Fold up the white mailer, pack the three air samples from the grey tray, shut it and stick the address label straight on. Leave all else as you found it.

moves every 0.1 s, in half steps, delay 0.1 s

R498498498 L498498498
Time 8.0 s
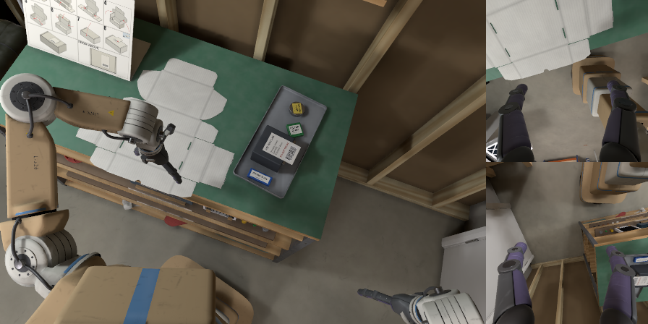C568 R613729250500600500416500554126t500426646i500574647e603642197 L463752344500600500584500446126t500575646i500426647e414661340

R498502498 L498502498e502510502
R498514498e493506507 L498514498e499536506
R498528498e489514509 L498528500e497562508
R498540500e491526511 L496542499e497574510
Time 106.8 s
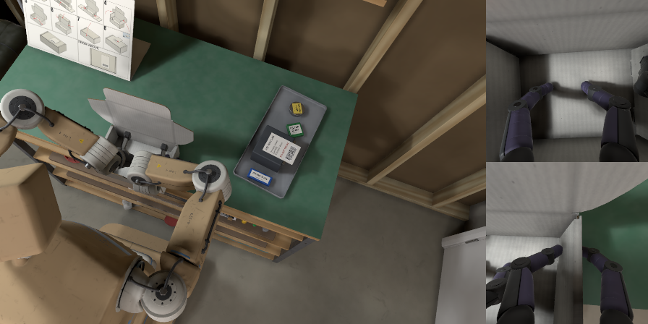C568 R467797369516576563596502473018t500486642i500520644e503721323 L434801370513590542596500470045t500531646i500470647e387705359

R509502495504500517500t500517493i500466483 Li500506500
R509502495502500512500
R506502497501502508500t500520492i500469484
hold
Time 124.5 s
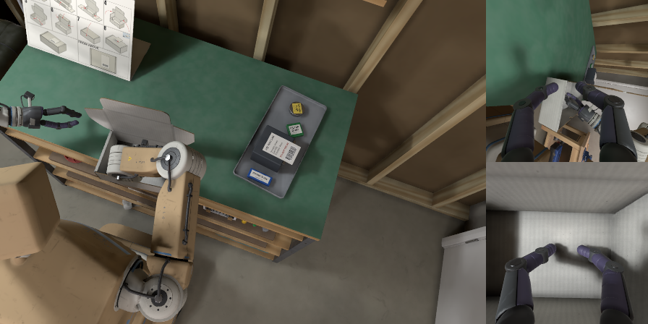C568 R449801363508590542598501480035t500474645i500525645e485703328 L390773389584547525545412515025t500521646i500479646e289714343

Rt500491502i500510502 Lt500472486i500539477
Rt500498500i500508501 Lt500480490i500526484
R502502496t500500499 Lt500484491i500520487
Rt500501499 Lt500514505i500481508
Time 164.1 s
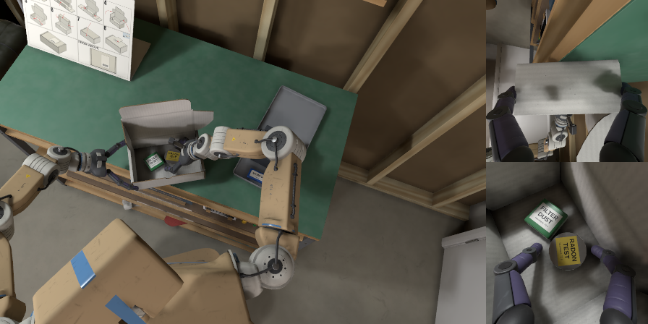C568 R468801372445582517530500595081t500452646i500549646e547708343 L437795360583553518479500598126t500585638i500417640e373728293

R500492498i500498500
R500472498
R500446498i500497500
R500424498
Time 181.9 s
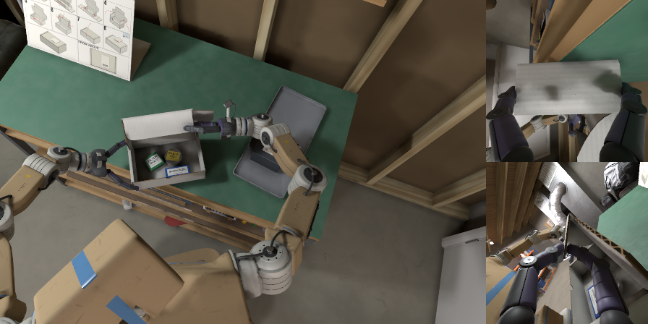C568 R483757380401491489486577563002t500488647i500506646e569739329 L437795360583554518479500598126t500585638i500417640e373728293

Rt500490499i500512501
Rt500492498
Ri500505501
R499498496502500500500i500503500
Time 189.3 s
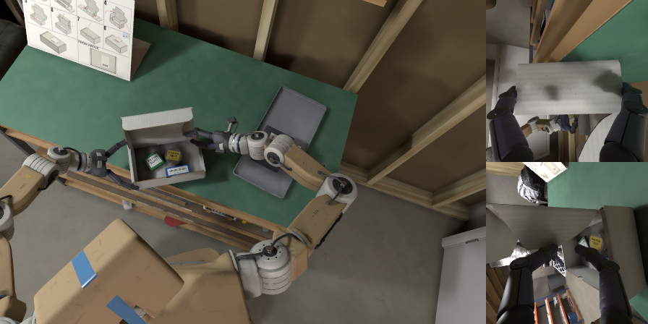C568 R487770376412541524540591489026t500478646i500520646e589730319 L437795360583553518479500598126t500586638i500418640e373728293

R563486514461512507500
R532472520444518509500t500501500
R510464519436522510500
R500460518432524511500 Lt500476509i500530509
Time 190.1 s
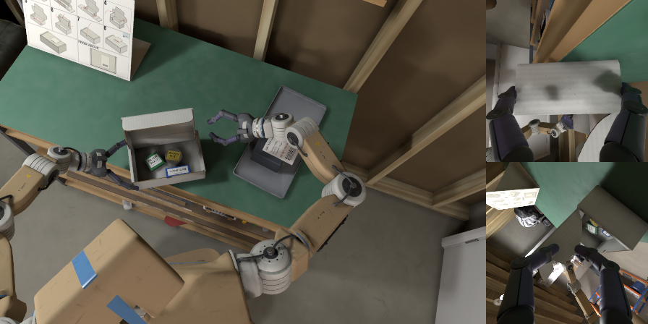C568 R501762382412544516519564426024t500479646i500520646e589724321 L437795360583553518479500598126t500585638i500417640e373728293

R498462518432524511500
R498460518432524511500
R496460518432524509500
R496462518432522509500
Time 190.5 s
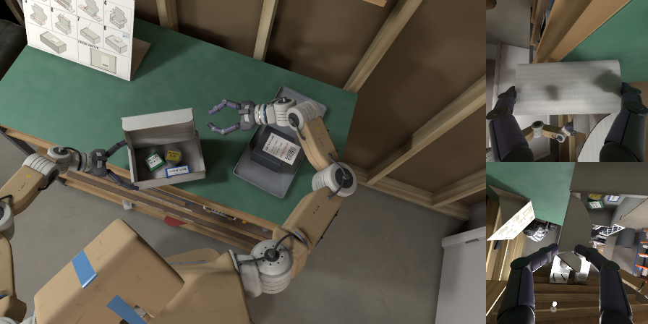C568 R501753387410542508497512401024t500479646i500520646e582722327 L437795360583554518479500598126t500585638i500417640e373728293

R496462518430524511500
R496464516436522510500
R496466514442520509500e465470524
R495474509459514507500e474474517
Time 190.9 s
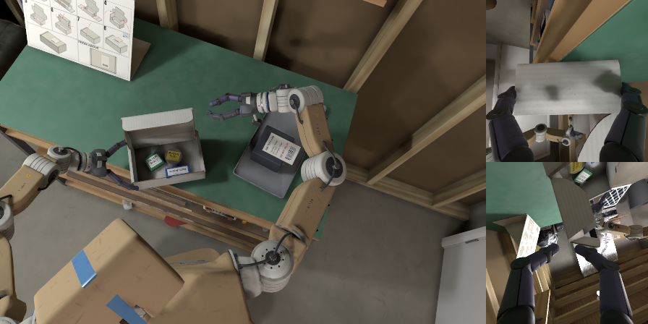C568 R501745392407537503481462409024t500479646i500520646e574718333 L437795360583554518479500598126t500585638i500417640e373728293

R496486501481508504500
R499494496
R499498494500500500500
hold
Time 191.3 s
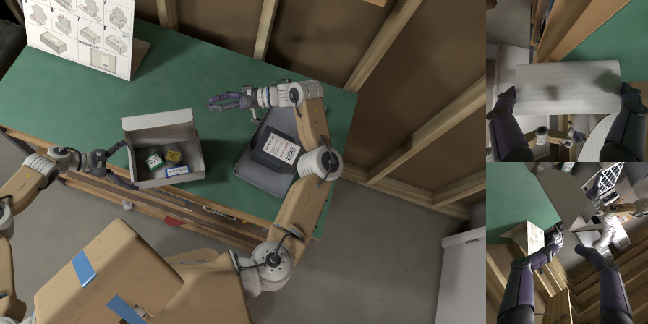C568 R500742394406535503477444420024t500479646i500520646e572715335 L437795360583554518479500598126t500585638i500417639e373728293

hold
hold
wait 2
R495496491
hold
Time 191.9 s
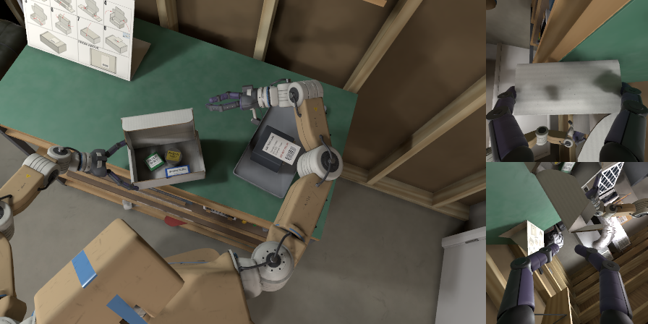C568 R500742394406535503477445420024t500479646i500520646e572715335 L437795360583553518479500598126t500585638i500417639e373728293

R497498492
hold
hold
R491496493t500499500i500502500
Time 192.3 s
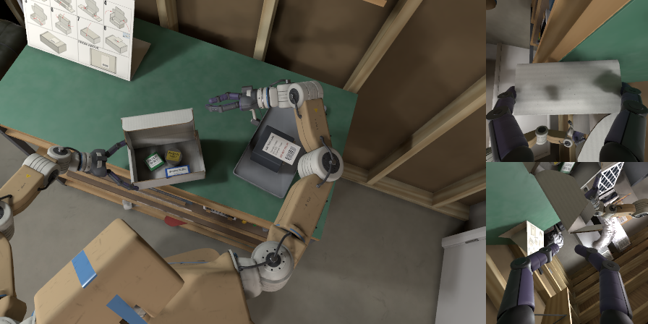C568 R500742393406535503477445420024t500479646i500520646e572716334 L437795360583553518479500598126t500585638i500417639e373728293

R465496487t500487500i500514500 Li500532510
R436496482t500483500i500517500
R418498479t500487500
R414498477
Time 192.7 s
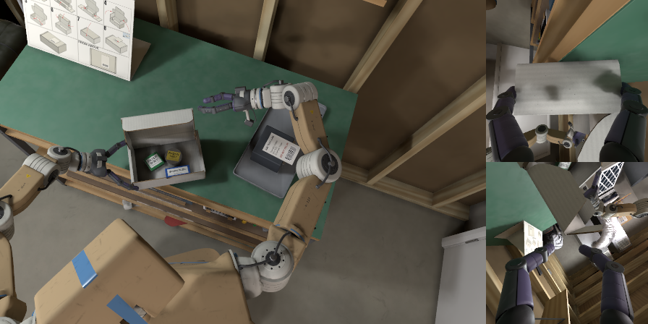C568 R495742392406535503477445420039t500472646i500527647e572719335 L437795360583554518479500598126t500585638i500417640e373728293

R419504473
R435512471
R466526465
R493538461502498498500
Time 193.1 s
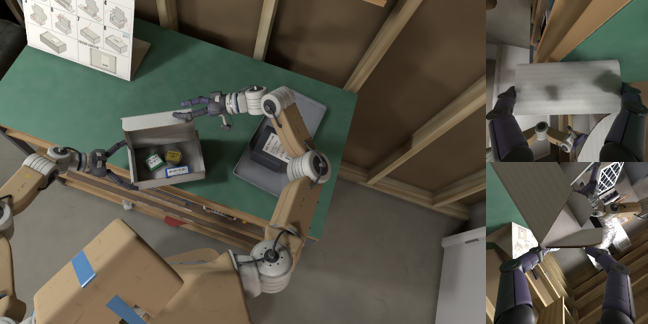C568 R476744387406535503477445420058t500463646i500537646e567726335 L437795360583553518479500598126t500585638i500416639e373728293

R507538461507490491500
R505536462514480484500i500499500
R502530466519472476500
R500526470522470473500i500497500
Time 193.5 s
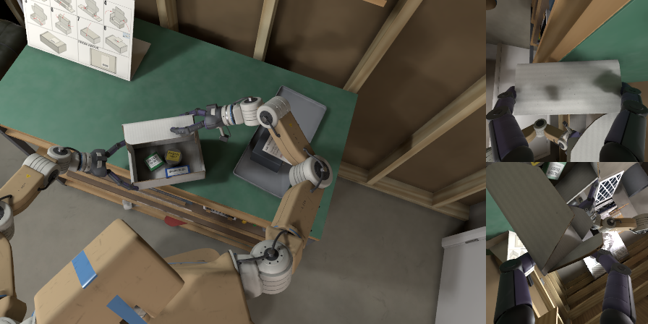C568 R476751380408539499479449417060t500463646i500539646e569729333 L437795360583554518479500598126t500585638i500416639e373728293

R500524470522472471500
R500524470524476471500i500496500
R498524469526478469500
R498526469528478469500e480470512
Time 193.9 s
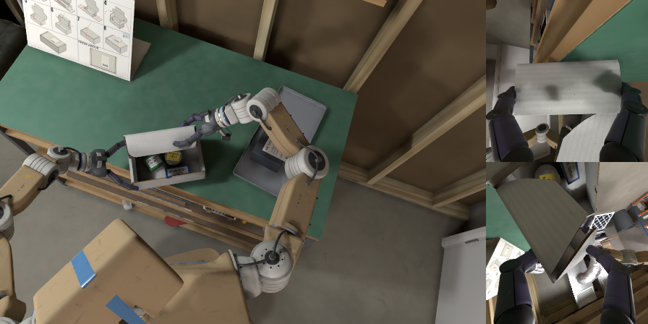C568 R477759373421560489490469406060t500463646i500539646e565722337 L437795360583553518479500598126t500585638i500416639e373728293

R498526469530482470500i500496500e491472505
R500526470534488472500e500480502
R500528468538492475500i500495501e502492500
R502530468539496477500e500502500
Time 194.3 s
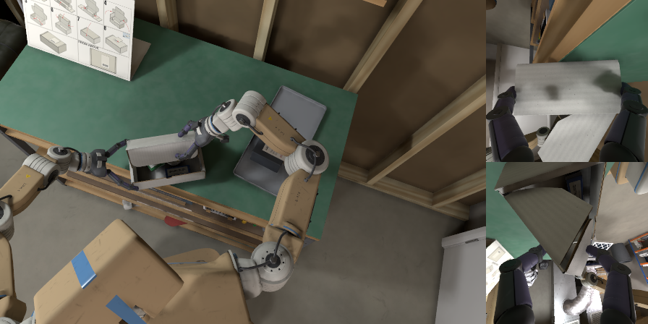C568 R477765367437577495498492400060t500462646i500539646e564716338 L437795360583553518479500598126t500585638i500416639e373728293

R502536470539500481500i500495500
R502536472540502485500
R502536472538504491500i500494499
R504534472529504496500
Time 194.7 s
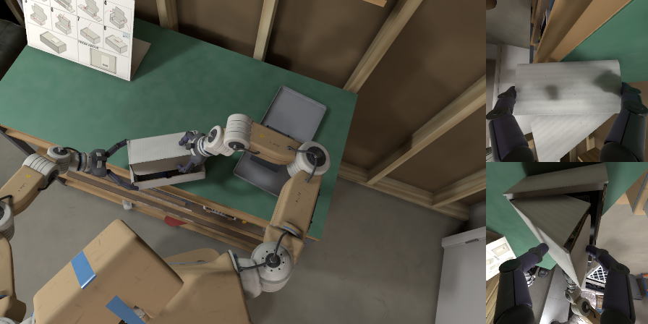C568 R478773362449584518500522402059t500462646i500538647e565718338 L437795360583553518479500598126t500585638i500416639e373728293

R503526476501502494500
R503518480473502490500t500502499
R502514488459502489500t500508499i500491499
R499510492455500488500t500509499i500493499e466468516
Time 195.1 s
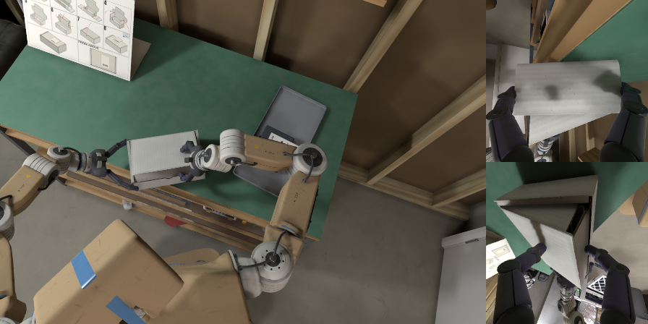C568 R478779358453584525500528404062t500458646i500537647e564720338 L437795360583553518479500598126t500585638i500416639e373728293

R499510494453500492500t500510499i500491498e464462515
R500510500456502494500t500510499i500490498e460468515
R500508500472500496500t500498501i500508501e468484510
R500498498488500498500t500494502e486492502 Lt500478508i500534510
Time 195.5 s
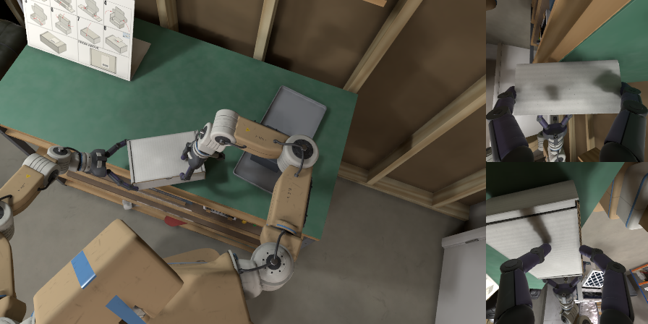C568 R479782356459591493500492400042t500468645i500526645e556714341 L437795360583553518479500598126t500584639i500416639e373728293

R501480494t500492502
R501456496t500492501e496470501
R498432498t500497500e496444499
R498426498t500501500e496444499
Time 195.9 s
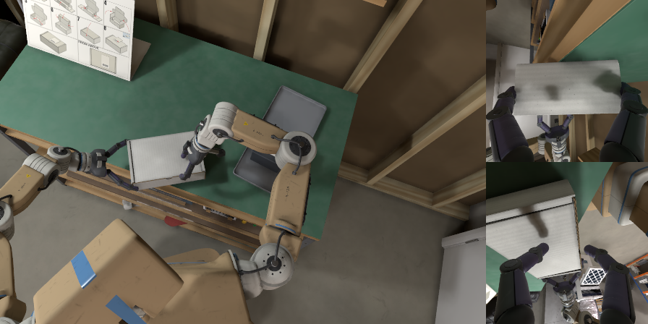C568 R479778356460591488500487401059t500461647i500536647e555710341 L437795360583553517479500598126t500584639i500416639e373728293

R499450496e496466499
R499482496
hold
hold
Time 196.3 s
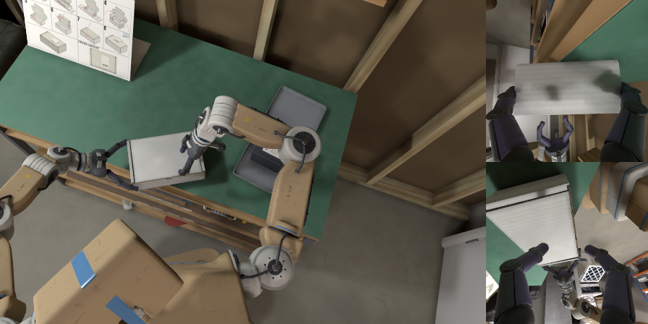C568 R479768356460591488500487401059t500462647i500537647e555702341 L437795360583553518479500598126t500584639i500416639e373728293

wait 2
R500498498
R502498500
hold
R500496498
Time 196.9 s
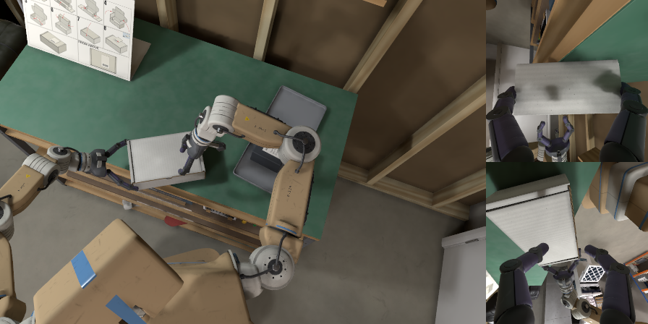C568 R479768356460591488500487401058t500462647i500537647e555702341 L437795360583553518479500598126t500584639i500416639e373728293

hold
hold
R531496510488518513500t500512499i500488500
R563496524475538525500 L500498498500498500500
R586496535466550532500t500513500i500488500 L497498506500486500500
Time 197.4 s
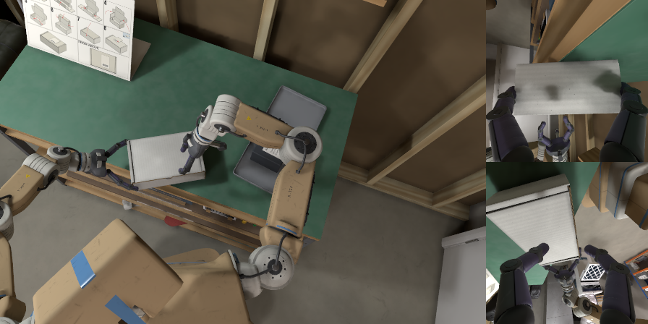C568 R479767357459590488499486401058t500462647i500536647e559703340 L437795360583553518479500598126t500584639i500416639e373728293

R594496538461556535500t500503500i500496499 L490496515500474500500
R598494539459560539500t500511497i500483495 L483498520500468500500t500480508i500535510
R598494539459562539500t500503499i500495499 L483498522500468500500
R598496539459562539500t500512496i500484495 L485498524500468500500
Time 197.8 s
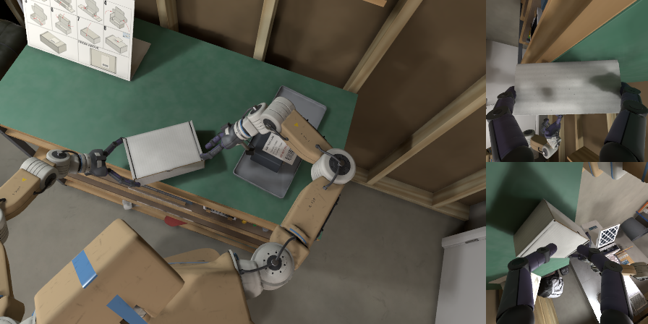C568 R500766366430571488467453418028t500477645i500521645e581712329 L435795364579554530464500593126t500584639i500416639e368729290

R596496539459560539500t500497501i500504502 L489498525500466498500
R594496538459558539500t500505499i500492498 L491496525500466498500
R594496538459560539500t500495502i500508503 L488496527502466500500
R594494536461562539500t500497502 L495498526502468500500
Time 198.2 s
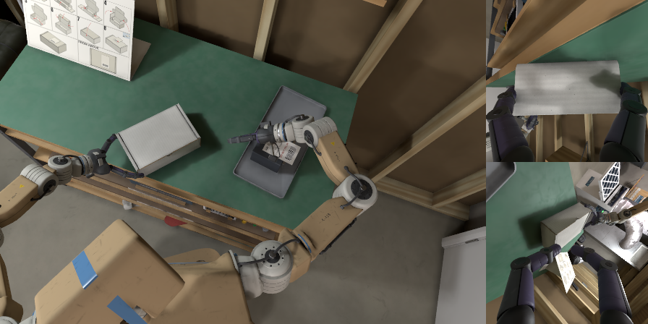C568 R521765376412546506456421457015t500482644i500514644e595718315 L432795370569554548443500582126t500585639i500416639e365732287

R587494531463558536500 L497496524500472500500
R554494519477536523500i500503501 L498496516500482500500
hold
hold
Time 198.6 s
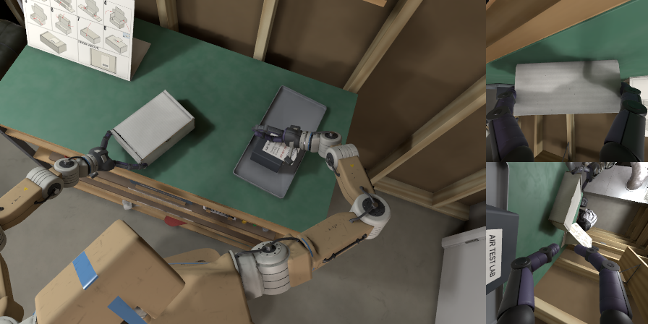C568 R538764383410530530467406494024t500479646i500520646e602719304 L431795375559554560428500570126t500585639i500416639e365734287

hold
hold
hold
L499496496
